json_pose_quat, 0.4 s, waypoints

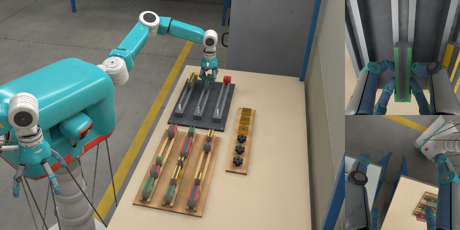R 375 -293 1145, 0 -1 -100, 0 100 -1, 126, tips 0 -73 123, 72 0 123, 0 72 123, -72 0 123. L 192 745 930, 1 1 -100, -32 -95 -1, 28, tips 0 21 122, 20 0 122, 0 -20 122, -21 0 122. Base. Camera 1140 -657 1871, -53 63 -56, 77 64 0
{"right": {"position": [0.375, -0.293, 1.145], "rotation": [0.000, 0.000, 1.000, -0.003], "gripper": 0.126, "thumb": [0.000, -0.073, 0.123], "index": [0.072, 0.000, 0.123], "middle": [0.000, 0.072, 0.123], "ring": [-0.072, 0.000, 0.123]}, "left": {"position": [0.192, 0.745, 0.930], "rotation": [0.005, -0.986, 0.164, -0.005], "gripper": 0.028, "thumb": [0.000, 0.021, 0.122], "index": [0.020, 0.000, 0.122], "middle": [0.000, -0.020, 0.122], "ring": [-0.021, 0.000, 0.122]}, "base": [0.000, 0.000, 0.000]}

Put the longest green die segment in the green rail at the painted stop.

{"right": {"position": [0.375, -0.294, 1.145]}, "left": {"position": [0.191, 0.746, 0.925], "rotation": [0.005, -0.986, 0.165, -0.005], "gripper": 0.013, "thumb": [0.000, -0.004, 0.107], "index": [-0.014, -0.002, 0.098], "middle": [0.000, 0.017, 0.095], "ring": [0.014, -0.002, 0.098]}}
